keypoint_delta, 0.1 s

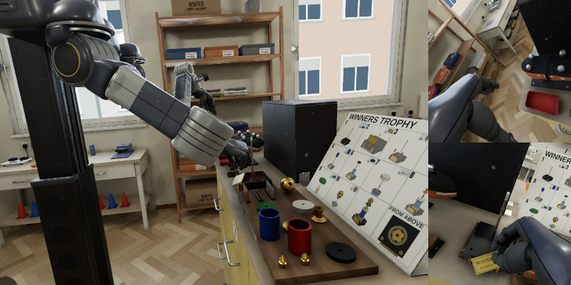R 68 265 841, 7 92 38, 100 -8 2, 1, tips 15 39 124, 24 55 125, 6 56 125, -10 41 62, -22 40 56. L -43 100 1202, 0 100 0, -64 0 -77, 96, tips 15 12 123, 21 -106 124, 4 -106 125, -13 -107 122, -28 -104 102. Base. Camera 361, -1 20 98, 100 7 0

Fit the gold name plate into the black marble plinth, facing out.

R519495501460501490486507492t500493500i500507500m500505500r500499503l500500501 L500500500 B500500500
